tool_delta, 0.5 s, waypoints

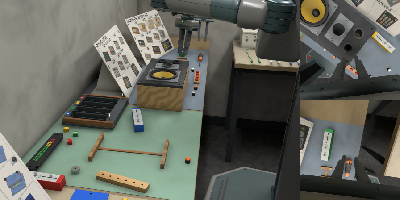R 349 557 2158, 0 100 0, 98 0 -19, 32. L 172 496 1655, -10 99 -6, -57 -1 82, 32. Base. Camera 1451, 0 42 91, 100 -1 0

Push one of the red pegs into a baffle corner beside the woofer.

R500500500500500500499 L417461575501487499500 B500500500
